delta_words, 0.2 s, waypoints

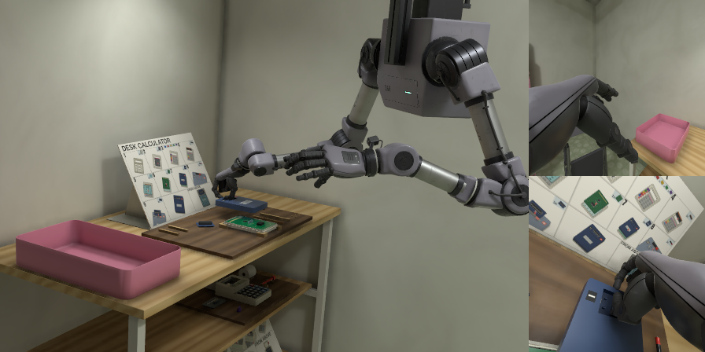R -104 583 2224, -2 100 2, -78 -3 63, 0, tips 15 37 108, 22 55 110, 5 44 63, -12 42 56, -27 39 51. L 114 308 1469, -73 59 34, 66 52 54, 96, tips 15 12 123, 26 -105 124, 5 -106 125, -16 -106 122, -40 -102 103. Base. Camera 1433, 1 21 98, 100 -7 0

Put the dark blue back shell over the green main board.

R right 20 down 1 near 49 tipaway 0t505525482i498476479m500501499r500501499l500501499 L right 0 B500500500
